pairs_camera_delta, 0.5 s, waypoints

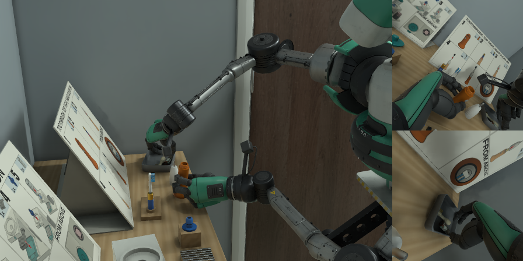R -95 61 1359, 24 52 82, -94 -10 34, 27, tips 15 26 124, 24 67 125, 6 68 125, -10 39 64, -22 40 58. L -33 127 1148, -55 -7 83, 82 -20 53, 20, tips 15 -26 124, 24 -61 126, 5 -62 125, -10 -43 56, -22 -42 51. Base. Camera 562, -1 -94 -34

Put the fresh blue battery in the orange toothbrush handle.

R: position x=-2 y=-35 z=-37 rotation rx=-6.1 ry=-4.5 rz=-4.5 grip=+5 thumb thumb_x=+0 thumb_y=-3 thumb_z=+0 index index_x=+0 index_y=+3 index_z=+0 middle middle_x=+0 middle_y=+2 middle_z=+0 ring ring_x=+0 ring_y=+1 ring_z=+1 little little_x=+1 little_y=-1 little_z=+2 | L: position x=+0 y=+2 z=+1 rotation rx=-0.1 ry=+0.1 rz=-0.1 grip=-15 thumb thumb_x=+4 thumb_y=-42 thumb_z=-20 index index_x=-5 index_y=+25 index_z=-12 middle middle_x=+0 middle_y=+17 middle_z=-8 ring ring_x=+0 ring_y=+0 ring_z=+0 little little_x=+0 little_y=+0 little_z=+0 | base forward=+0 left=+0 turn_left=+0.0
